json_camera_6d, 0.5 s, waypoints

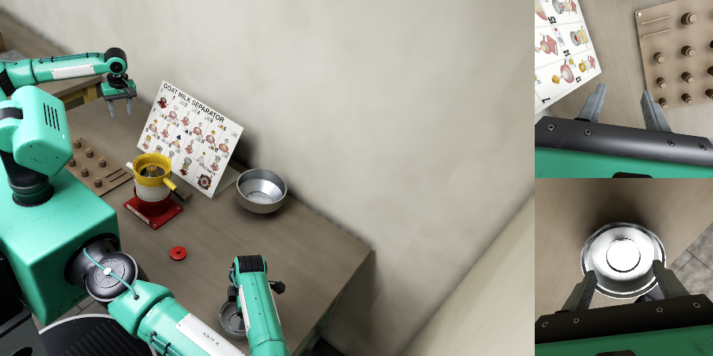R -77 386 1224, -15 73 67, 14 68 -72, 79. L -538 -242 1561, -15 72 68, -86 24 -45, 50. Base. Camera 1171, 15 -72 -67
{"right": {"position": [-0.077, 0.386, 1.224], "rotation": [0.980, 0.016, 0.200, 0.136, 0.681, -0.719], "gripper": 0.079}, "left": {"position": [-0.538, -0.242, 1.561], "rotation": [0.484, 0.651, -0.584, -0.862, 0.241, -0.446], "gripper": 0.050}, "base": [0.000, 0.000, 0.000]}

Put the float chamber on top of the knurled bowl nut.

{"right": {"position": [-0.079, 0.408, 1.246], "rotation": [0.980, 0.015, 0.200, 0.136, 0.686, -0.715], "gripper": 0.079}, "left": {"position": [-0.538, -0.242, 1.561], "rotation": [0.484, 0.650, -0.585, -0.862, 0.241, -0.446], "gripper": 0.050}, "base": [0.000, 0.000, 0.000]}
